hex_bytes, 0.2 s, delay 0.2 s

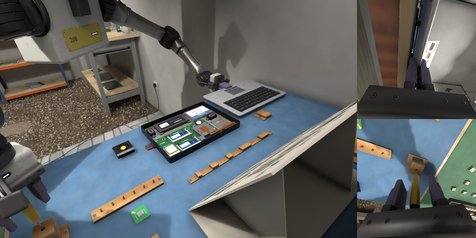R -286 284 192, 0 100 0, -44 0 -90, 45. L 219 394 877, 55 0 -83, 0 -100 0, 5. Base. Camera 406, -4 54 84, 100 7 0

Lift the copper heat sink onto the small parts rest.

82779068580080481C43E800800800800800800FFF800800800
